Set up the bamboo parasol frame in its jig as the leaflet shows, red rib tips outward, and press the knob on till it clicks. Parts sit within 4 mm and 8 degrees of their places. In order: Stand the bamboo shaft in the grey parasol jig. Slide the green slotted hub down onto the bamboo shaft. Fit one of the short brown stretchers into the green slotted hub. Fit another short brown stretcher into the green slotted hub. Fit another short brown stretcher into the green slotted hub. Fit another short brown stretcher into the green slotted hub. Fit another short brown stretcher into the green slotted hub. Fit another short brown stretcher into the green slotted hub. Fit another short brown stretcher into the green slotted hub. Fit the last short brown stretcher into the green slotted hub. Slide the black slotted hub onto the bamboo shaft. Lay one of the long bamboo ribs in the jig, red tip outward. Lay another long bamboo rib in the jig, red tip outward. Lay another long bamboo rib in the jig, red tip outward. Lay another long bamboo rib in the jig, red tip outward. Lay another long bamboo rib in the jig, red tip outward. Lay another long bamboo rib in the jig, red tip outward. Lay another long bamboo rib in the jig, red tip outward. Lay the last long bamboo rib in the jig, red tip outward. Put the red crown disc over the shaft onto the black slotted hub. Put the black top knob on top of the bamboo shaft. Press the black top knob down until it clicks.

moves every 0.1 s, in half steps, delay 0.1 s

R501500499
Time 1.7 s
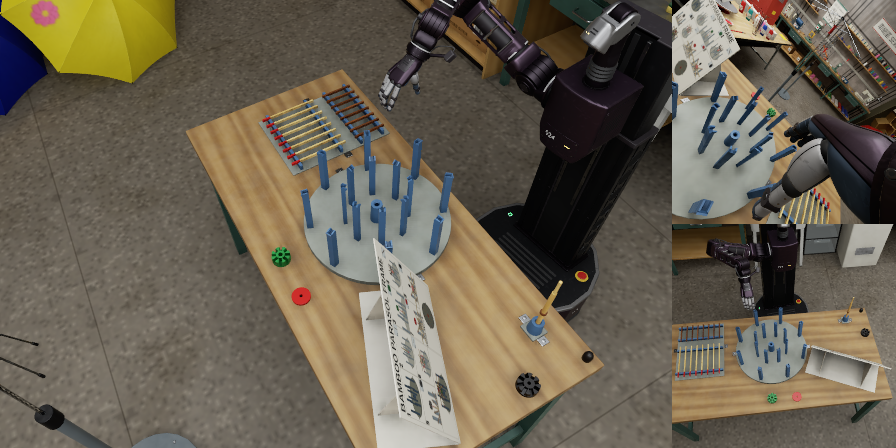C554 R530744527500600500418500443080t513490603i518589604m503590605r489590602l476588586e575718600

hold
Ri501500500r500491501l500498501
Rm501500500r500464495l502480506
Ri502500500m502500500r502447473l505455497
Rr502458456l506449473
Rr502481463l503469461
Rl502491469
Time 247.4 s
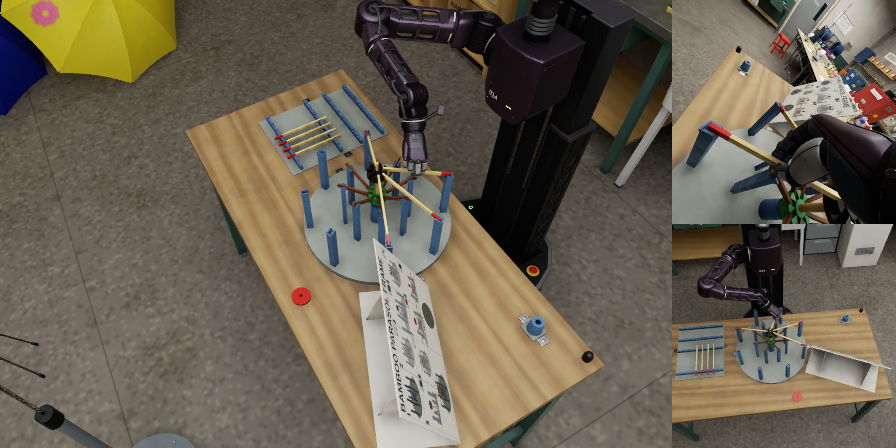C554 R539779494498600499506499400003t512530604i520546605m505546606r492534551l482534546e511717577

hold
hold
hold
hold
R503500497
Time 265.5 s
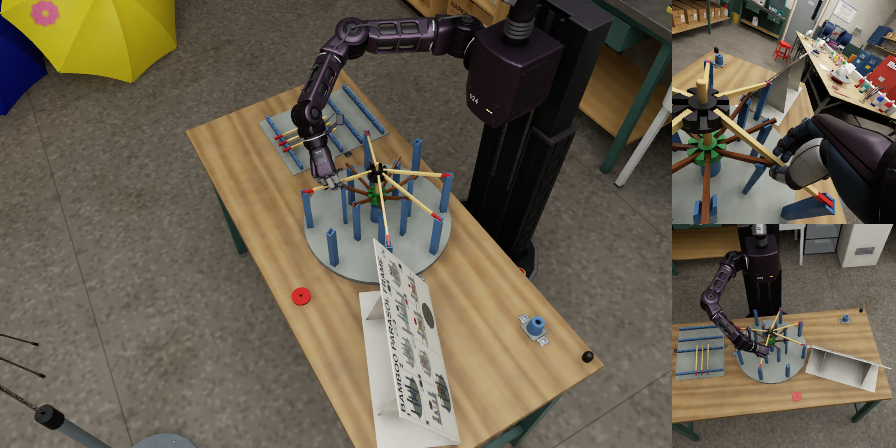C554 R484781488526596506510504401012t513527604i520551605m506551605r492534552l482534546e497723565

Rl500500501
Rr500500502l500500501
Rl500500501
Rl501499502
hold
Rl500500501
R503486497l500500501
R503464497
R499450513499498504500
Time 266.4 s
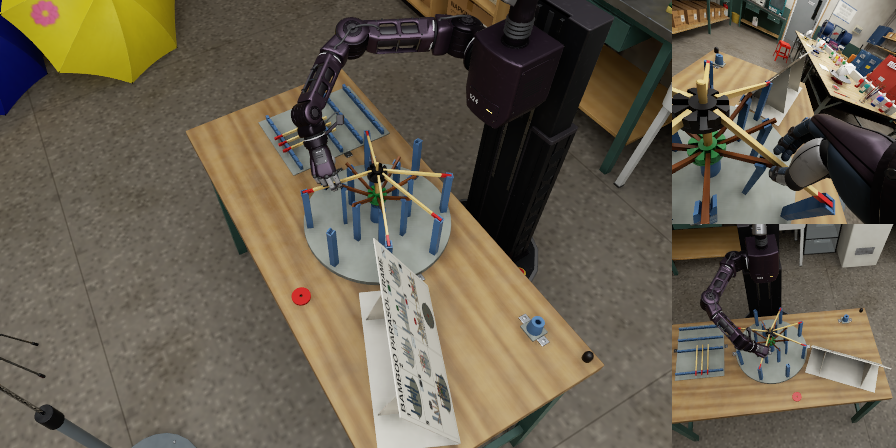C554 R484780488526596506510504401014t513526604i520552605m506553605r492534555l482533550e497723565

R493452541493494507500e501472547
R486468571491490511500
R477488593493488516500
R474506605494486520500
R473514609496484521500e513510592
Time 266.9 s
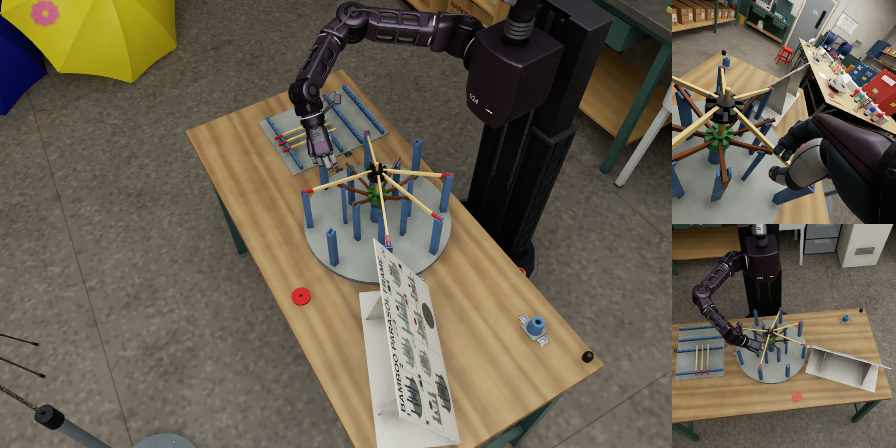C554 R480771500519598503516500401014t513526604i520553605m506553605r492534555l482533550e498718578

R474520610497484520500e518512589
R474520607497484520500e521512581
R474532605496486518500
R476546598496486518500
R479562592496488516500
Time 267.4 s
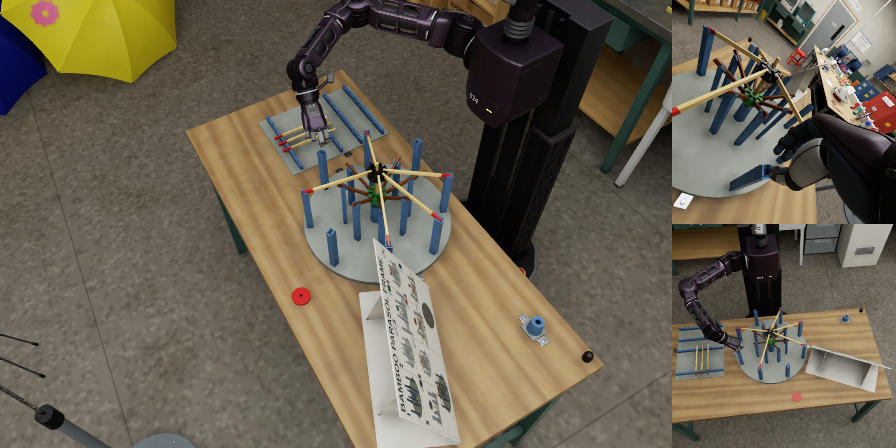C554 R472777527501600500529500404014t513526604i520553605m506553605r492534555l482533550e502722600

R479568589496488516500
R477570588494488514500
R479572586493488516500
R479572586493488516500e520526531
R479572586494488517500
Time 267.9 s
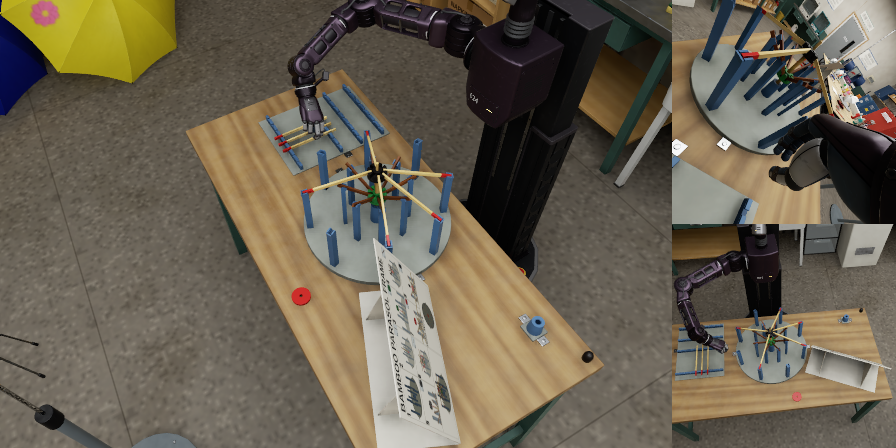C554 R466793549488599494539499408014t513526604i520553605m506553605r492534555l482533550e508731613

R479566581496490516500
R483560574496490513500
R486550559497492511500
R490544544497494508500
R493536527499496507500
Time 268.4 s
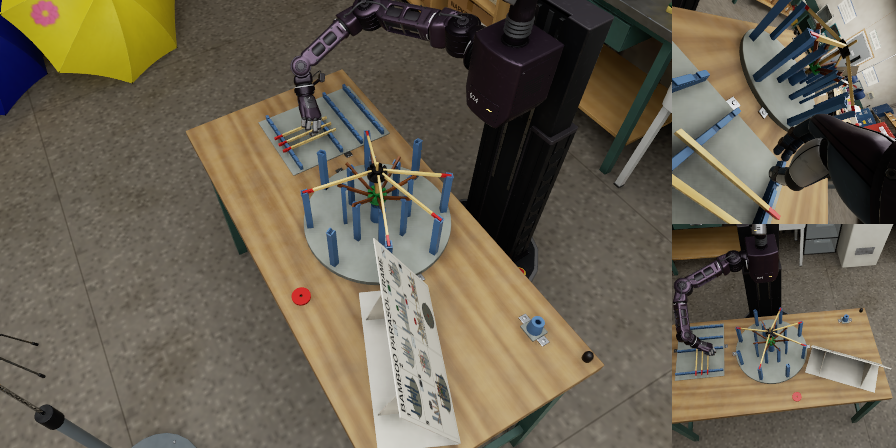C554 R461809569478597488547500412014t513526604i520553605m506553605r492534555l482533550e511737617

R499526513
R501514504
hold
R501500499
hold
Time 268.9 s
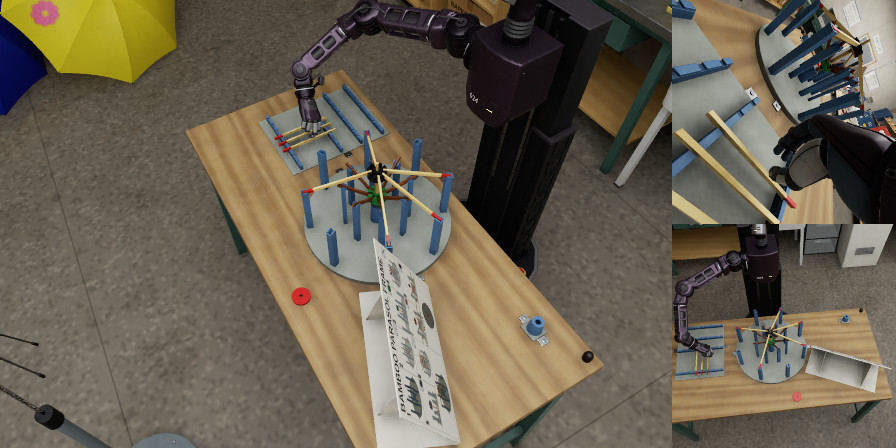C554 R460815573475596487548500412014t513526604i520553605m506553605r492534555l482533550e511740616

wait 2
R500516500
R497532503
R497538503
R499532501e494530486
R501524499500502500500e501526493
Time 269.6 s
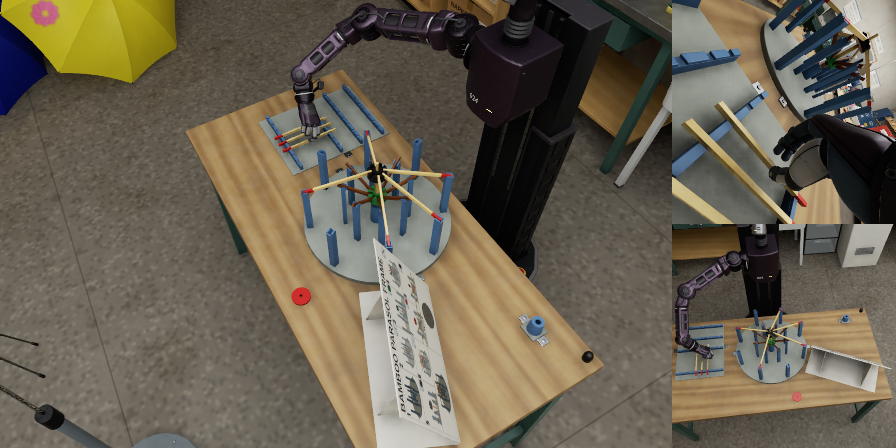C554 R459821573475596487548500412014t513526604i520553605m506553605r492534555l482533550e510743613

R501516499e501522496
hold
hold
hold
Rt500504500i500494500m500495500
hold
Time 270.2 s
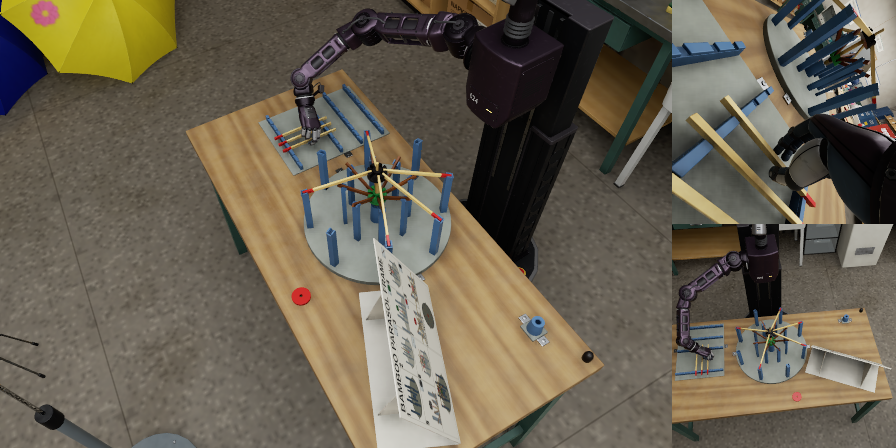C554 R459824573475596487548500412014t513526604i520552606m506553605r492534555l482533550e510747612

R503500500t500504500i500494500m500495500
Rt500504500i499494500m500494500
Rt500504500i499494500m500495500
R501498499t500501500i499497499m500498500
Rt501505498i499496498m499499498r500500499l500500499
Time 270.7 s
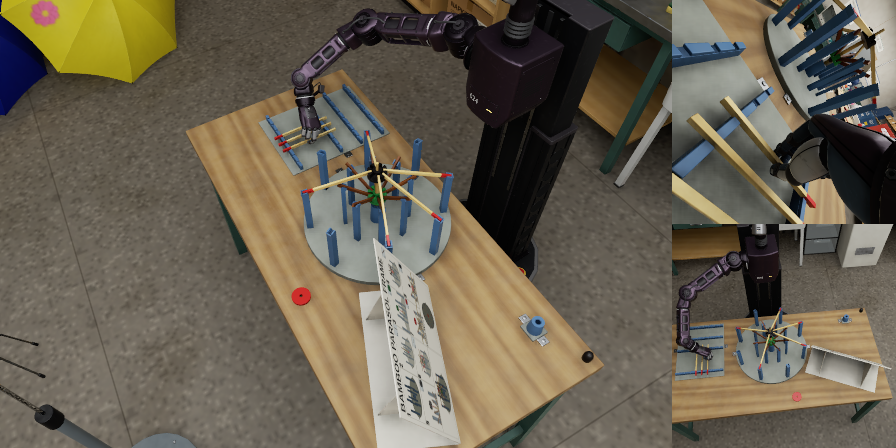C554 R459824573475596487547500412003t512530605i520545606m506545606r492534555l482533550e510747613

Ri499497498r500500497l500500498
hold
Rl500500498
Rt500504499r500501498
hold
hold
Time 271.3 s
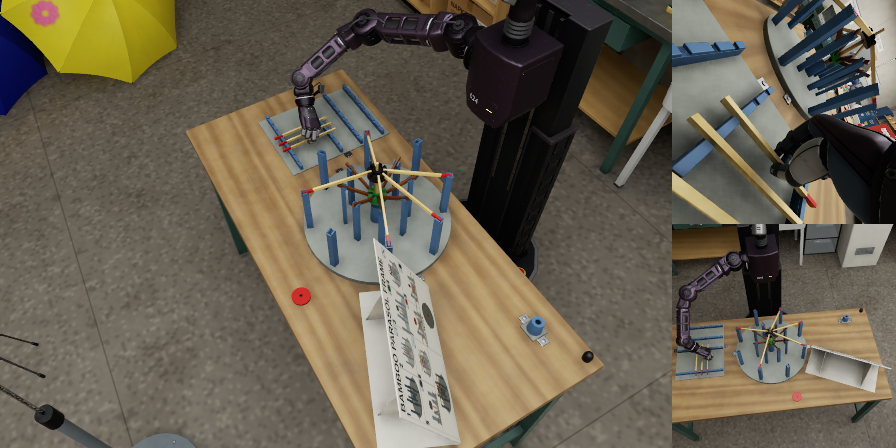C554 R459824573475596487547500412003t513530604i520545606m505546605r492534552l482533547e510747612

R501474499
R504448493501502499500t500505499l500501499
R513424476500512497500
R524416453500522494500
R533410436501532493500
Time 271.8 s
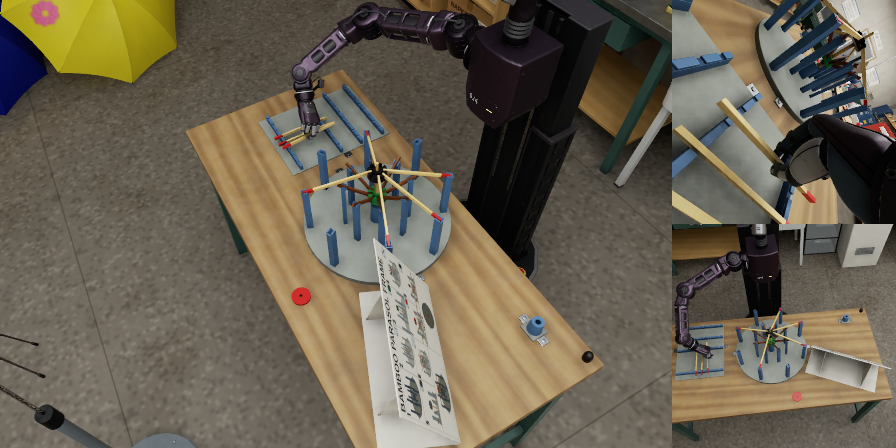C554 R459816571476596488545500411003t512530604i520545605m505546605r492535551l482534546e512742616

R536410428503536492500
R537410424501538490500
R537410424501540490500
R537412424500540489500
R538416422500540489500
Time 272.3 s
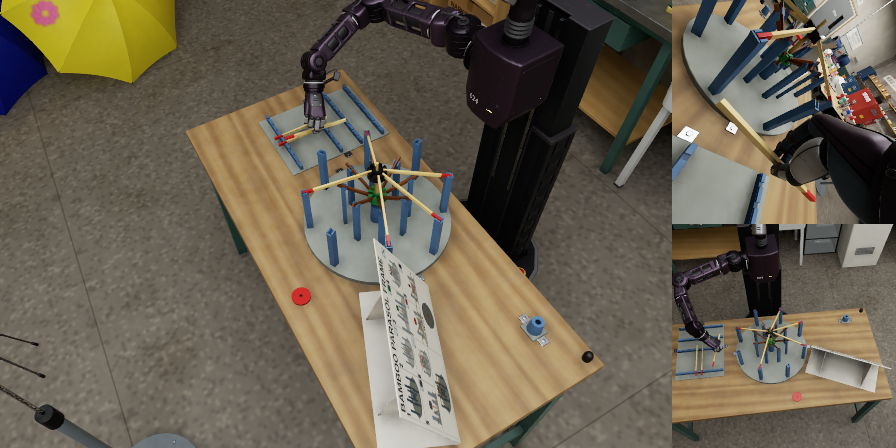C554 R468794555480598497517500401003t512530605i520545605m505547605r492535551l482534546e516734623

R537428421500540489500
R538438419499542490500
R537450421496540490500
R537456421496540490500e472472458
R538462422496542490500e469468452
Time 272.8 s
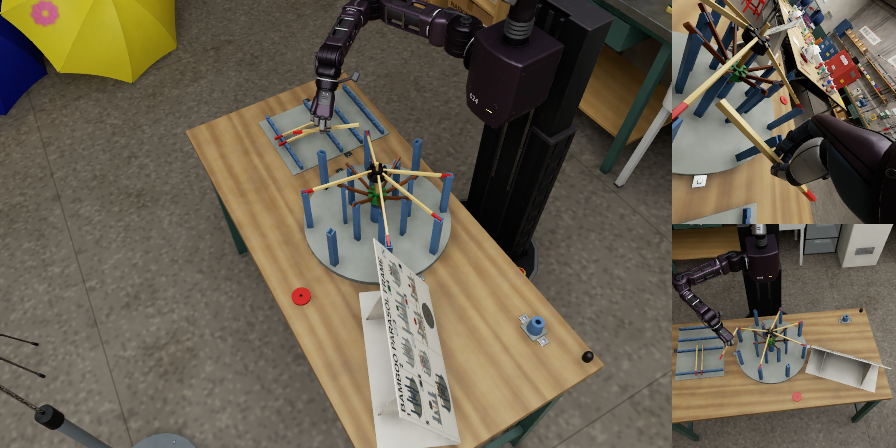C554 R477777536487599502482499402003t512530605i520545605m505547605r492535551l482534546e512729618

R538464422496542490500e468472445
R538468422496540490500e468478439
R537468424496540490500
R534476429497538492500
R530486439496532493500
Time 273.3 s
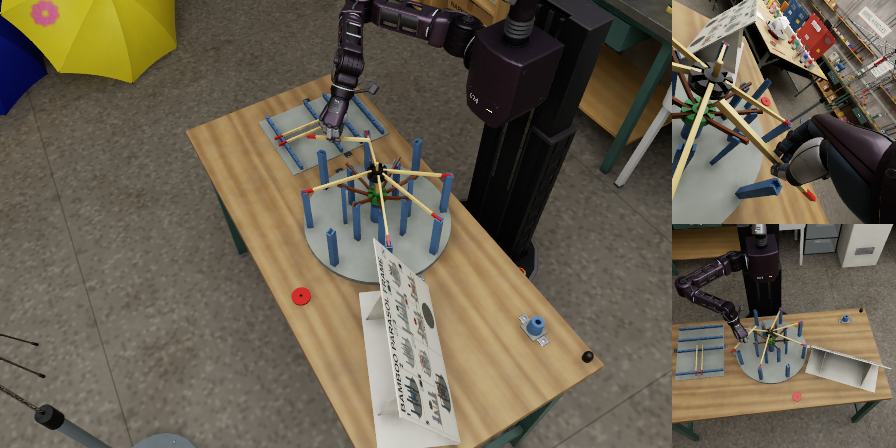C554 R486769517496600501450499413003t512530605i520545605m505547605r492535551l482534546e504722604

R518514462497518494500
R507536484
R500538497
R500524500
R501512499
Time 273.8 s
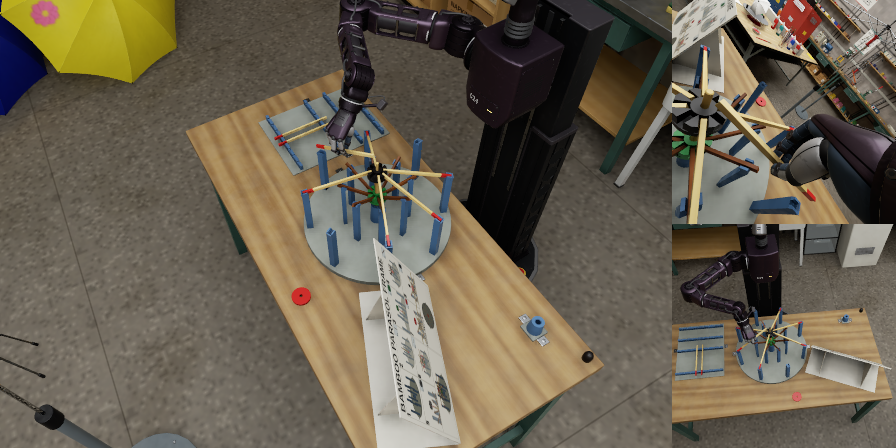C554 R489772509501600500438500422003t512530605i520545605m505547605r492535551l482534546e500723595

hold
hold
hold
hold
Re501484499
Re503466497
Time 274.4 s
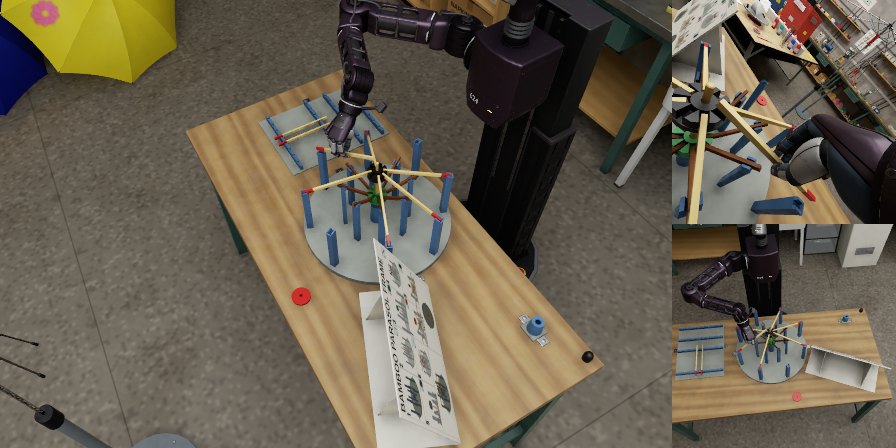C554 R489774509500600500438500421003t512530605i520545605m505547605r492535551l482534546e500724595

Re504452493
Re506448489
Re509442486
Re510442484
Re511446483
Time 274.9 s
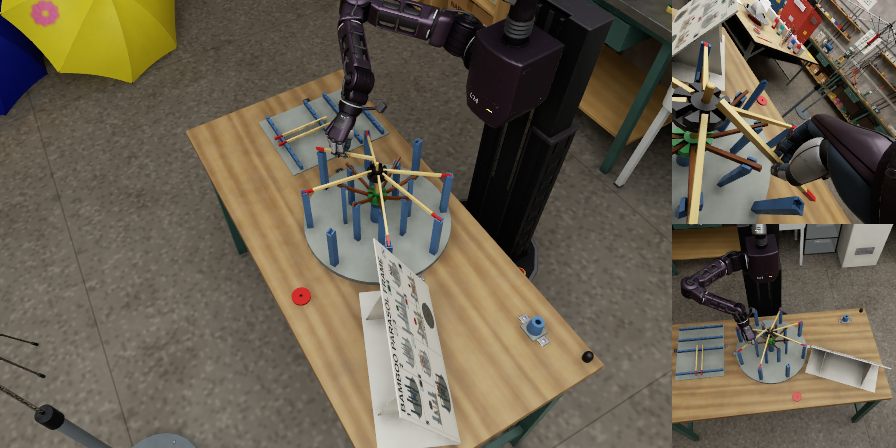C554 R489774508500600500438500421003t512530605i520545605m505547605r492535551l482534546e501713593

hold
Re504482493
R503500500501500499500
hold
hold
